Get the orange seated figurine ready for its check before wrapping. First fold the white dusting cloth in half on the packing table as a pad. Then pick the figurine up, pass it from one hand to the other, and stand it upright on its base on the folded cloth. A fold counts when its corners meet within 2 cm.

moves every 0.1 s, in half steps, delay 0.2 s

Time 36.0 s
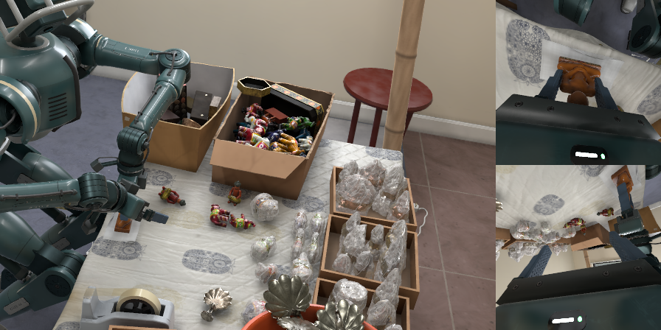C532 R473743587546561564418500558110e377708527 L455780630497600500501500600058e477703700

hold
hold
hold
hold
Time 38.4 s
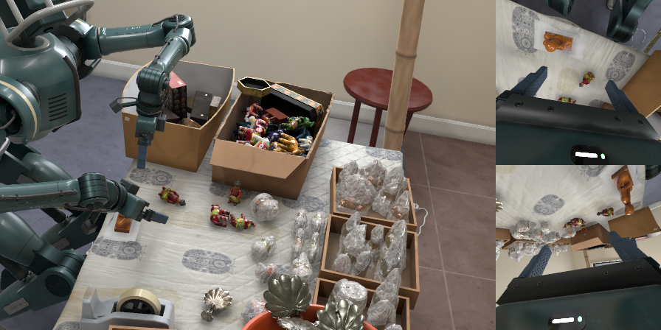C532 R473743587545561564418500558110e377708527 L464746648496600500501500600110e476687722

hold
hold
hold
hold
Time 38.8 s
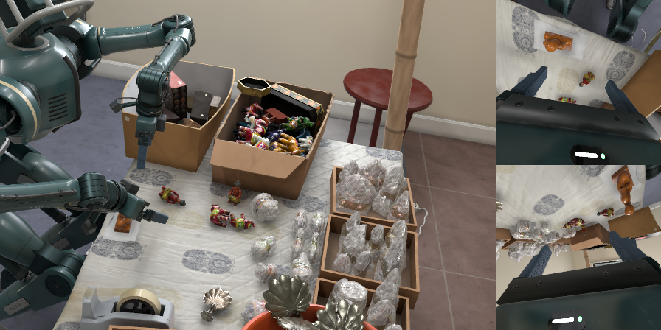C532 R473743587546561565418500558110e377708527 L464746648496600500501500600110e476687722

done
